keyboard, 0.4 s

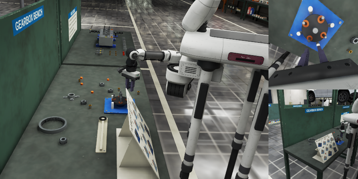R 19 668 1510, -1 100 0, -75 0 66, 29. Base. Camera 786, 3 41 91, 100 -7 0

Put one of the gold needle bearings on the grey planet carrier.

> d33 r2 w89 z3
